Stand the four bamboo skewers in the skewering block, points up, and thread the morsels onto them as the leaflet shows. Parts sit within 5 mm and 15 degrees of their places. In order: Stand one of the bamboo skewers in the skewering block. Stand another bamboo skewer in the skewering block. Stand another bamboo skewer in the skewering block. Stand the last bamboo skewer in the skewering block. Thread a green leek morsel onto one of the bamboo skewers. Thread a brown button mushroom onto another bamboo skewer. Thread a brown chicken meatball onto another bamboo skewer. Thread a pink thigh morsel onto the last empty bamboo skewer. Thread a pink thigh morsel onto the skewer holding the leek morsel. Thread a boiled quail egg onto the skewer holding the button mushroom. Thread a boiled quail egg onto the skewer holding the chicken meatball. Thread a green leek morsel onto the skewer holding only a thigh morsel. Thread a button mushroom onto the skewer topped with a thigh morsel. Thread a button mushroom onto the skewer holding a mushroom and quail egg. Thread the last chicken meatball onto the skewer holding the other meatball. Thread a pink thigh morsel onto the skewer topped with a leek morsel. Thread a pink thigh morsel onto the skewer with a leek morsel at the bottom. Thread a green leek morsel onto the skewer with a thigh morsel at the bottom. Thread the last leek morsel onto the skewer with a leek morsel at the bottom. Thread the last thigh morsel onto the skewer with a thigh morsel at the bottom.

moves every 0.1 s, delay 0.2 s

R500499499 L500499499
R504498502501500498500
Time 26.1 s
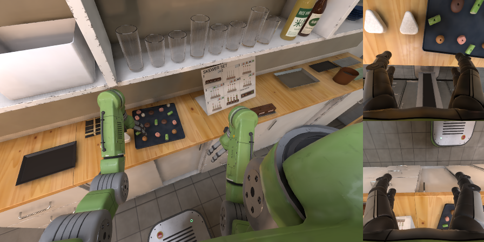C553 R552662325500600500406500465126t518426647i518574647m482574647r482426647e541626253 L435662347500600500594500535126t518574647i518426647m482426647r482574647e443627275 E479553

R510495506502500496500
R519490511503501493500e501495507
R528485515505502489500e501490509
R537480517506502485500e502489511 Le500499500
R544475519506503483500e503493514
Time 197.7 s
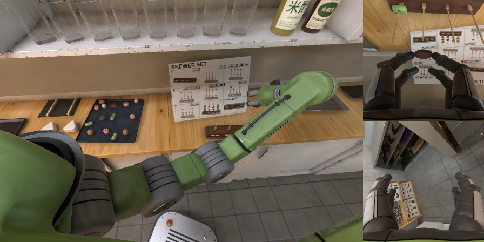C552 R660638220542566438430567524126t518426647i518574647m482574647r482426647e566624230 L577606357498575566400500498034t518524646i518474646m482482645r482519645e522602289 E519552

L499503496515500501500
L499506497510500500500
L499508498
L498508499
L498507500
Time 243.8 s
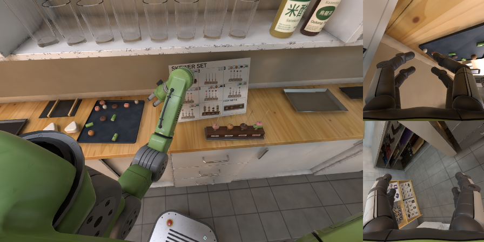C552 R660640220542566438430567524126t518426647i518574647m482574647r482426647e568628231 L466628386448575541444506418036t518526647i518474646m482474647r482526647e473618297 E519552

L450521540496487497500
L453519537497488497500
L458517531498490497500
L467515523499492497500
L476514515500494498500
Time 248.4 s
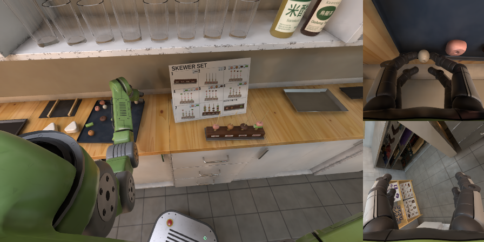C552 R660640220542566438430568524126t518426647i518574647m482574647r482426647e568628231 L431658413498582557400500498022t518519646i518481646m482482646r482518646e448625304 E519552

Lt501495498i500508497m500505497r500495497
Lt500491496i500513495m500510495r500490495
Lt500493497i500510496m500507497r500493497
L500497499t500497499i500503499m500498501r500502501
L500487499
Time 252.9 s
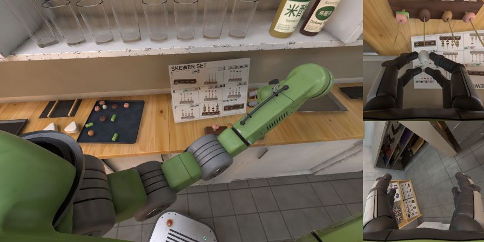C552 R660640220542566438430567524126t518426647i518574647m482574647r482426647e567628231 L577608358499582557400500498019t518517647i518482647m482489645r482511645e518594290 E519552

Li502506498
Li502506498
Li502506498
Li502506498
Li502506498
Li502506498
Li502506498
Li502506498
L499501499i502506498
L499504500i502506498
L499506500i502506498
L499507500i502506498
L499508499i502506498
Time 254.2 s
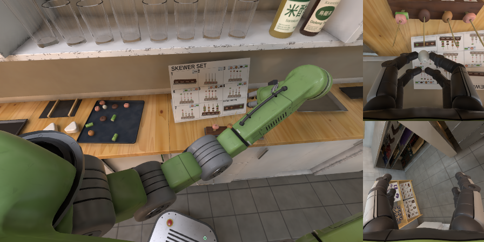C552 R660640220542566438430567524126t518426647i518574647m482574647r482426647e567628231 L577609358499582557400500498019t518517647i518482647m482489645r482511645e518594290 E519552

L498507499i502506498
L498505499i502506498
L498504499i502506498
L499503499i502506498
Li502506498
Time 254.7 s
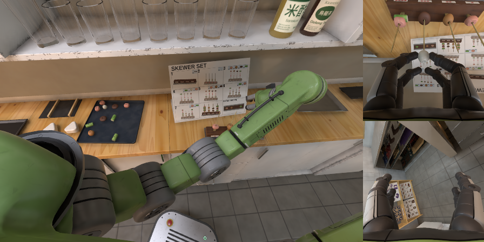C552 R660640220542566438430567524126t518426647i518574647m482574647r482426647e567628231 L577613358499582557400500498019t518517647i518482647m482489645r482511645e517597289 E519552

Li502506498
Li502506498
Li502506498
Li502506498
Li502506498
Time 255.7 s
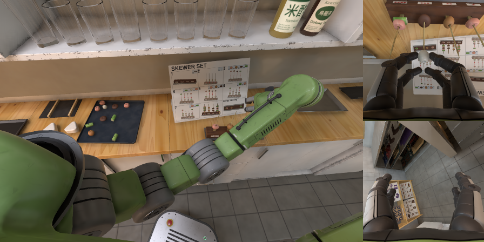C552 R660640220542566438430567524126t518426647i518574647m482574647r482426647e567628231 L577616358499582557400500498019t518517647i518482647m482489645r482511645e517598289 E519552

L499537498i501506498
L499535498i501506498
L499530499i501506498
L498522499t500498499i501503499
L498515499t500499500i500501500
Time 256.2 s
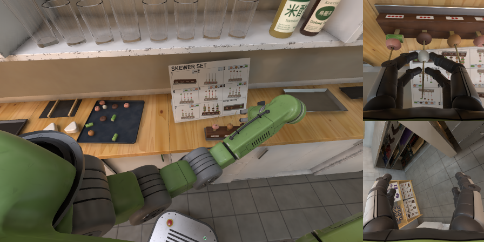C552 R660640220542566438430567524126t518426647i518574647m482574647r482426647e567628231 L577635357499582557400500498019t518517647i518482647m482489645r482510645e514608287 E519552

L499508499t500501500i500499500m500499500r500501500
Lt500502500i500498500m500498500r500502500
Lt500503500i500498500m500497500r500503500
Lt500503500i500497500m500496500r500504500
Lt500505500i500494500m500490501r500510501
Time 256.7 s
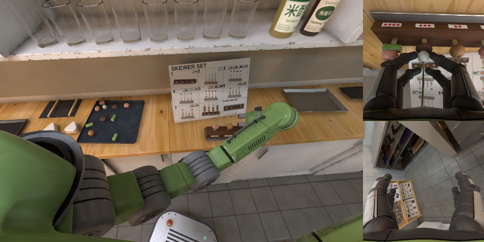C552 R660640220542566438430567524126t518426647i518574647m482574647r482426647e567628231 L577640357499582557400500498023t518519647i518480647m482488645r482512645e513611287 E519552

Li500496500m500490502r500510502
hold
Lm500495501r500505501
L499497493
L499494483
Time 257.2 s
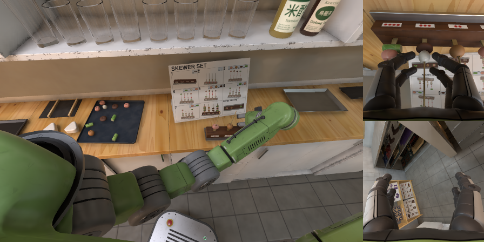C552 R660640220542566438430567524126t518426647i518574647m482574647r482426647e567628231 L577640357499582557400500498033t518525647i518476647m482478646r482522646e513611287 E519552

L498490470501500500500t500501500i500498500m500498500r500502500
L495488459501499500500r500502500
L484490457502497500500i500499500
L470495463502495499500
L455499475502493499500
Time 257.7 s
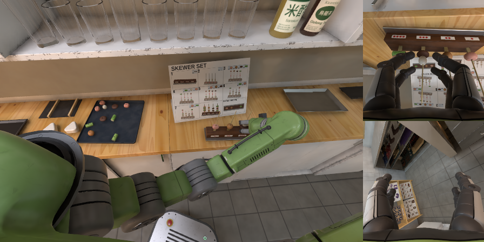C552 R660640220542566438430567524126t518426647i518574647m482574647r482426647e567628231 L576636344499582558400501498035t518525647i518474647m482475647r482525647e511613281 E519552

L442501489501491499500
L435502501500490499500
L433501510499489500500
L435501516498489501500
Re500501500 L436501519498489502500e469502500
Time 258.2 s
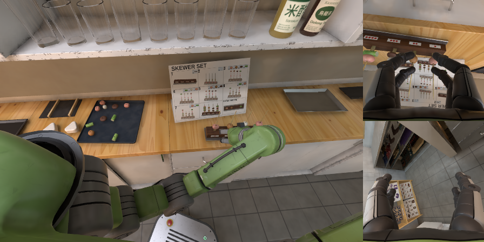C552 R660640220542566438430567524126t518426647i518574647m482574647r482426647e568628231 L550636336494580559401504485036t518526647i518474647m482474647r482526647e494624273 E519552

L436502521498489502500
L436502522498489502500
L436503524499488502500
L437502525499488502500
L437503526499489502500
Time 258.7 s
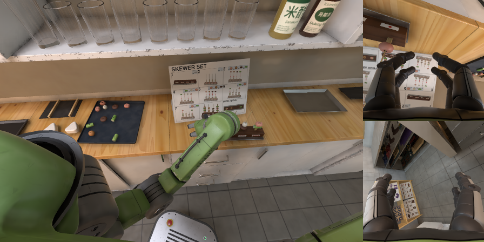C552 R660641220542566438430567524126t518426647i518574647m482574647r482426647e568629231 L517638347483582554406502467036t518526647i518474647m482474647r482526647e478628272 E519552

L437502526499489502500
L437502526499489502500
L438502527499489502500
L438503527499489502500
L437503527500490501500
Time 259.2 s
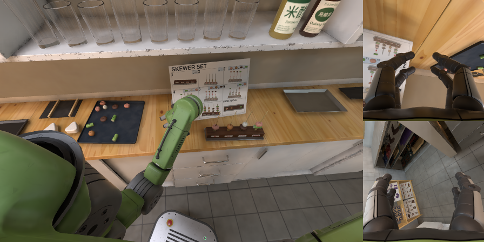C552 R660641220542566438430567524126t518426647i518574647m482574647r482426647e568629231 L485639360471583548414499449036t518526647i518474647m482474647r482526647e470629275 E519552

L437503527500490501500
L437502527500490501500
L438502526500490502500
L437503526501490502500
L437503526501490501500
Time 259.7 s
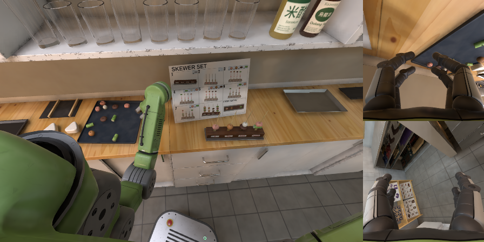C552 R660641220542566438430567524126t518426647i518574647m482574647r482426647e568629231 L453641374462583540424497435036t518526647i518474647m482474647r482526647e464630284 E519552

L437503525501491501500
L437503525501491501500
L437503525502491501500
L437502525502491500500
L437503524502491500500
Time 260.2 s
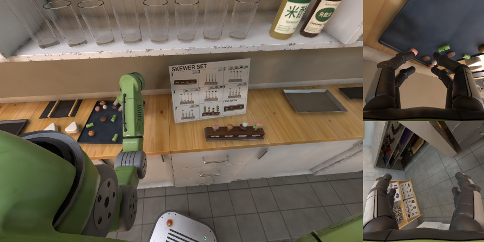C552 R660641220542566438430568524126t518426647i518574647m482574647r482426647e568629231 L421643388455583534436496423036t518526647i518474647m482474647r482526647e456627297 E519552

L439502522502492500500
L445502519502493500500
L453502515503494500500
L463504511503495500500
L476506506502497500500
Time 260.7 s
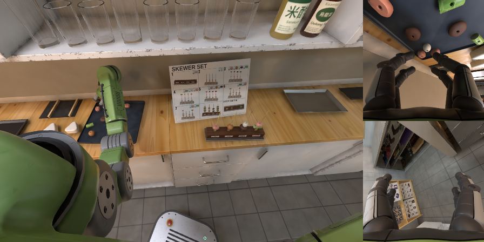C552 R660641220542566438430568524126t518426647i518574647m482574647r482426647e568629231 L392645400451582528448498414036t518526647i518474647m482474647r482526647e443619311 E519552

L488508502
L496507500
hold
hold
hold
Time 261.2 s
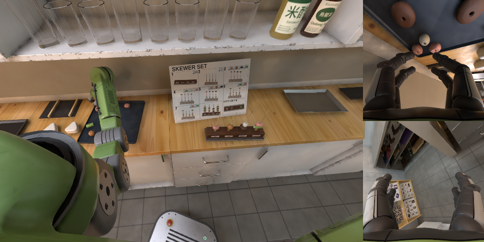C552 R660641220542566438430568524126t518426647i518574647m482574647r482426647e568629231 L383649402450582528452500412036t518526647i518474647m482474647r482526647e438616314 E519552

hold
hold
L501499498
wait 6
Re502505501 L501508498500499500500e501508500
L502517498
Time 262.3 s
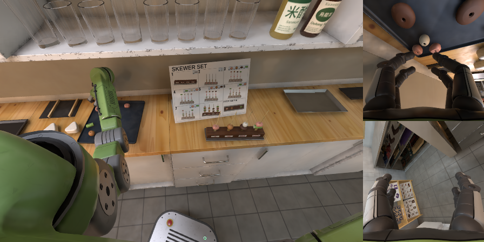C552 R660641220542566438430568524126t518426647i518574647m482574647r482426647e568629231 L383649402450582528451500413036t518526647i518474647m482474647r482526647e438616314 E519552

L502521498
L500516499t500496500i500503500m500503500r500497500
L500514498t500491500i500509500m500508500r500492500
L500508498t500496500i500503500m500503500r500497500
Lt500495498i500508498m500507498r500492498
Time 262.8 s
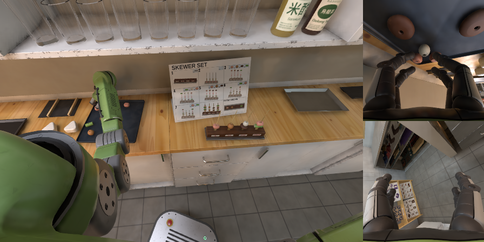C552 R660639220542566438430568524126t518426647i518574647m482574647r482426647e569628231 L384654402450582527452500412034t518525647i518474647m482475647r482525647e439618313 E519552

Lt500497500i500503500m500502500r500498500
Lt500495500i500505500m500504500r500496500
L500500499t500501500i500499500m500503501r500497501
Lm500504501r500496501
Lt500495499i500506498m500503499r500497499
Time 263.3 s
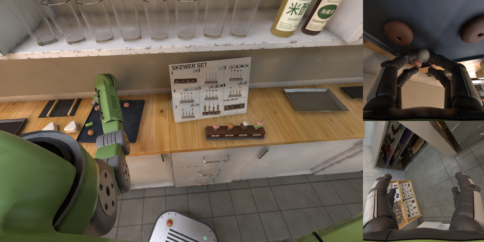C552 R660639220542566438430568524126t518426647i518574647m482574647r482426647e569628231 L384657402450582527452500412021t518518647i518481647m482482646r482518646e439619312 E519552

Lt500491498i500512497m500507497r500493497
Lt500488497i500515495m500510495r500490495
L501496499i500515495
L501486499t500489496i500515495m500506498r500494498
L504476498500501500500
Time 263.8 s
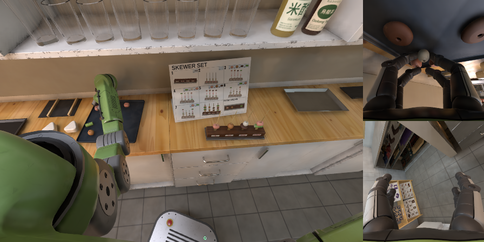C552 R660639220542566438430568524126t518426647i518574647m482574647r482426647e569628231 L383657402450582527452500412018t518516647i518482646m482490644r482510644e439619312 E519552

L518473496500503500500
L534476492500505501500
L549480487500507501500
L558483483499509500500
L563484482499511500500
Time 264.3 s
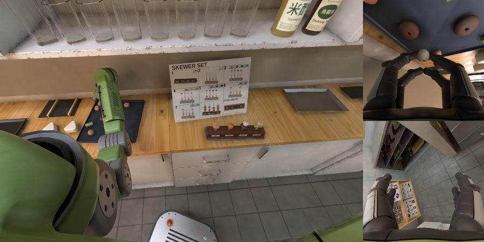C552 R660639220542566438430568524126t518426647i518574647m482574647r482426647e569628231 L391647400450582530449500414017t518516647i518482646m482493643r482507643e442619311 E519552

L564485481500511500500
L565485481500511499500
L564485481499511499500
L564485481499511500500
L565486481500511500500
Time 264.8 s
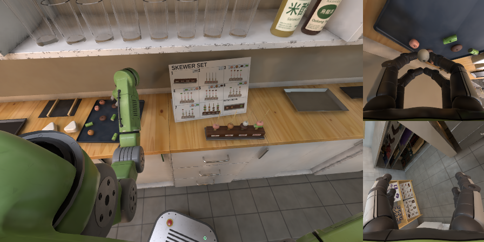C552 R660639220542566438430568524126t518426647i518574647m482574647r482426647e568628231 L423639392457581539433500425017t518516647i518482646m482493643r482507643e454626300 E519552

L565485481500511500500
L564485480500511500500
L563484481499511500500
L563483482499511499500
L564481483500512499500
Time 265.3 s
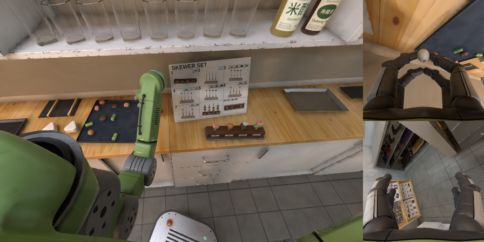C552 R660639220542566438430568524126t518426647i518574647m482574647r482426647e568628231 L457631382465581547420500440017t518516647i518482646m482493643r482507643e465627292 E519552

L564481483500512500500
L563479484499511500500
L563477486499511499500
L562476487500511499500
L562476486500512499500
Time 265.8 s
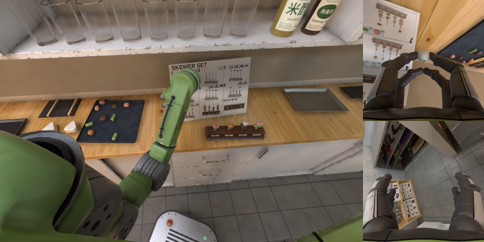C552 R660639220542566438430568524126t518426647i518574647m482574647r482426647e568628231 L490621373475581553409499458017t518516647i518482646m482493643r482507643e477621290 E519552

Re500501500 L562477485499512499500e527476500
L561478485499511499500
L562482485500511499500
L563487484500511499500
L559493484500511499500
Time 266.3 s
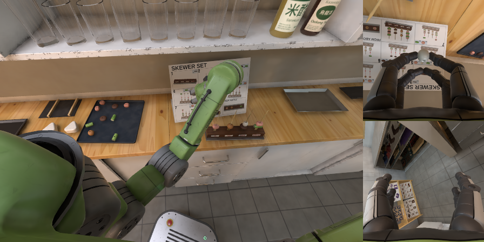C552 R660640220542566438430568524126t518426647i518574647m482574647r482426647e568629231 L524610366486582556403499476017t518516647i518482646m482493643r482507643e491610290 E519552

L554497485500510499500
L542501487500508499500
L531501490500506499500
L520502494500504499500
L511501496
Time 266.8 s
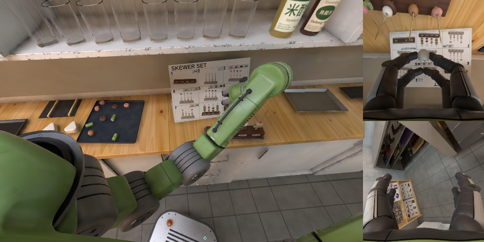C552 R660640220542566438430567524126t518426647i518574647m482574647r482426647e568629231 L553607359496582557400499493017t518516647i518482646m482493643r482507643e506604289 E519552

L504500498
L500500499500501500500
hold
hold
hold
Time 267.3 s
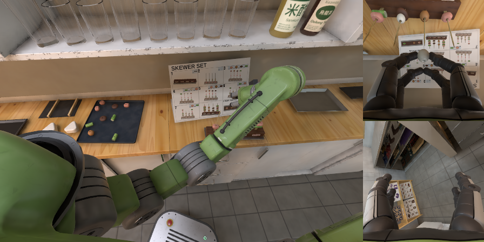C552 R660640220542566438430568524126t518426647i518574647m482574647r482426647e568629231 L560608357498582557400500497017t518516647i518482646m482493643r482507643e509603289 E519552

hold
hold
L497499500
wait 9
L499502500
L498505501
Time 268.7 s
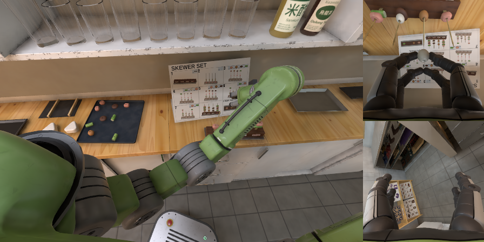C552 R660640220542566438430567524126t518426647i518574647m482574647r482426647e568629231 L559608357498582557400500497017t518516647i518482646m482493643r482507643e509604289 E519552

L498506502
L498507501
L499506500
L499506499
L498504499
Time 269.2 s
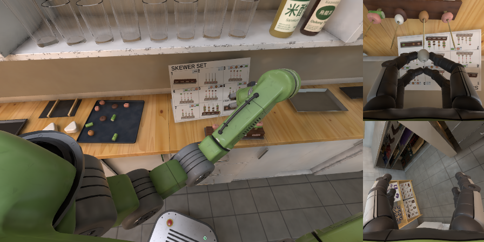C552 R660640220542566438430567524126t518426647i518574647m482574647r482426647e568629231 L559611358498582557400500497017t518516647i518482646m482493643r482507643e508605289 E519552

L498504499
hold
hold
hold
L499505499
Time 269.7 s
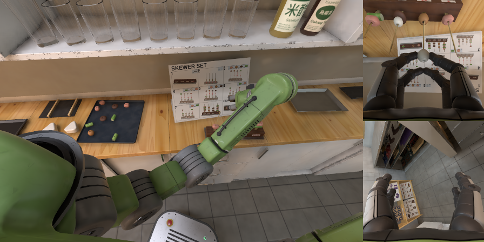C552 R660640220542566438430567524126t518426647i518574647m482574647r482426647e568629231 L559613358498582557400500497017t518516647i518482646m482493643r482507643e508607289 E519552

L499512499
L499522498
L499528498
L499534498
L499534498
L499530498
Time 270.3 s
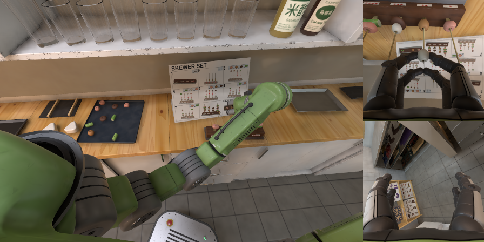C552 R660640220542566438430567524126t518426647i518574647m482574647r482426647e568629231 L559621358498582557400499497017t518516647i518482646m482493643r482507643e506612287 E519552

L499524498t500492497i500511497m500502499r500498499
L499516499t500497499i500504499m500501500r500499500
L499509499t500501500i500499500m500499500r500501500
L499504499t500502500m500498500r500502500
Lt500502500i500499500m500498500r500502500
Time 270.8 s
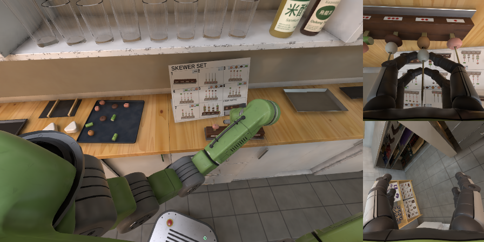C552 R660640220542566438430567524126t518426647i518574647m482574647r482426647e568629231 L560636357498582557400499497018t518516647i518482647m482493643r482507643e502620285 E519552

Lt500502500i500498500m500497500r500503500
Lt500505500i500495500m500492501r500508501
Lt500506499i500493499m500488502r500512502
Lt500505500i500496500m500488503r500512503
Li500499500m500491502r500509502
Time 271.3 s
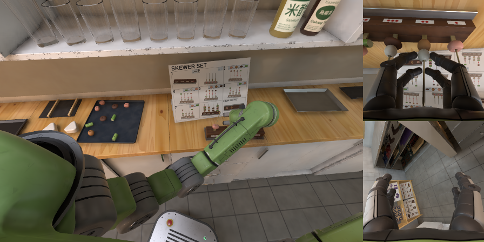C552 R660640220542566438430567524126t518426647i518574647m482574647r482426647e568629231 L560637357498582557400500497025t518520647i518479647m482489643r482511643e502620285 E519552

L498498498
L499495488m500497501r500503501
L500492476t500502500i500498500m500496501r500504501
L499490464501499500500t500507500i500493500m500491501r500509501
L494489458501496499500i500493500m500492500r500508500
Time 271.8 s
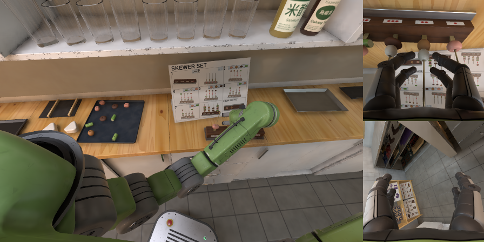C552 R660640220542566438430567524126t518426647i518574647m482574647r482426647e568629231 L560636355498582557400500497033t518525647i518475647m482477646r482523646e502620284 E519552

L483494462501493499500
L471500473501491499500
L456505489501488499500
L445505502500485499500
L437505512500483500500
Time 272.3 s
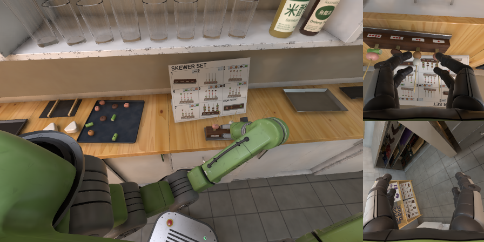C552 R660640220542566438430567524126t518426647i518574647m482574647r482426647e568629232 L554633338495581559401502489047t518532647i518469647m482468647r482532647e497624275 E519552

L434504517499483500500
L434504519499483500500
L434504520499483501500
L435504521499483501500
L435504521499484501500
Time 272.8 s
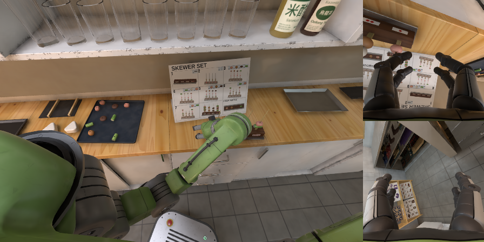C552 R660640220542566438430567524126t518426647i518574647m482574647r482426647e568629231 L523635343481581555407504463047t518532647i518468647m482468647r482532647e481628273 E519552

L434505522499484501500
L434505522499483502500
L435504522500483502500
L434504522500483501500
L434504521500483501500
